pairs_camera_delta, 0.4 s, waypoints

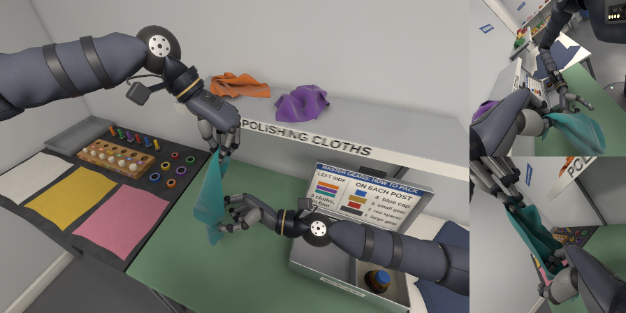R -34 152 498, -93 34 -11, -32 -64 70, 28, tips 15 25 124, 23 68 125, 6 68 125, -10 40 66, -22 39 60. L -31 -5 446, 0 73 68, -97 -17 18, 0, tips 14 -44 124, 25 -48 125, 5 -49 126, -10 -43 56, -22 -42 51. Head 0 43. Camera 721, 0 -73 -68

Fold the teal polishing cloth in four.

R: position x=-3 y=-4 z=+3 grip=-10 thumb thumb_x=+0 thumb_y=+4 thumb_z=+0 index index_x=+0 index_y=-6 index_z=+0 middle middle_x=+0 middle_y=-8 middle_z=+0 ring ring_x=+0 ring_y=+0 ring_z=+0 little little_x=+1 little_y=+1 little_z=-1 | L: position x=+0 y=+0 z=+0 thumb thumb_x=+4 thumb_y=-26 thumb_z=-13 index index_x=-6 index_y=+14 index_z=-6 middle middle_x=-1 middle_y=+13 middle_z=-9 ring ring_x=+0 ring_y=+0 ring_z=+0 little little_x=+1 little_y=+0 little_z=+0
